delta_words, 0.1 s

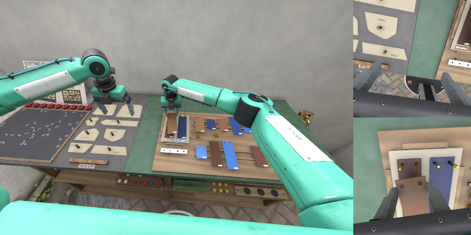R -29 542 543, 0 100 -1, 100 0 7, 53. L -250 377 392, 0 100 0, 100 0 -7, 110. Base. Camera 1450, 0 72 69, 100 0 0

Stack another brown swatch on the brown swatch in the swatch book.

R right 1 down 5 away 9 cw 7 close 11 B500500500
